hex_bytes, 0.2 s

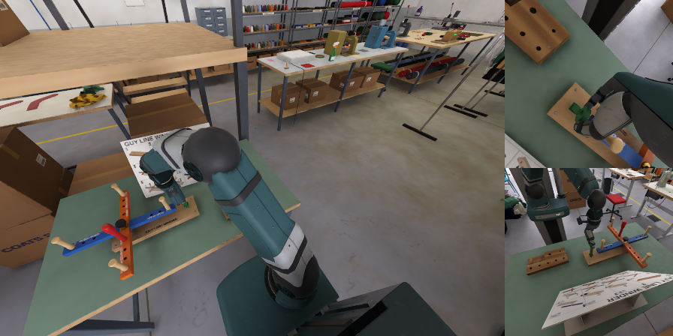R -316 621 419, -26 82 50, 42 57 -71, 15, tips 15 25 124, 15 66 125, 7 45 63. Base. Head -25 47. Camera 753, 0 73 69, 100 0 0

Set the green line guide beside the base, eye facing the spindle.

7F9825830800800800FFF800800800800800800800800800800800800800800
